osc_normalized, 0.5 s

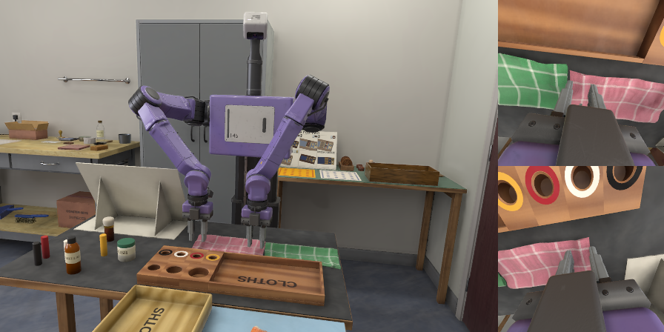R 424 -112 44, 0 0 -100, 5 -100 0, 32. L 423 91 44, 0 0 -100, -5 -100 0, 32. Base. Camera 1502 260 533, -96 -18 -20, -19 98 3

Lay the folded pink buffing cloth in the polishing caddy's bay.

[-0.132, 0.026, 0.037, -0.031, -0.013, 0.552, 0.18, -0.133, -0.029, 0.039, 0.024, -0.004, -0.551, 0.17, 0.000, 0.000, 0.000]
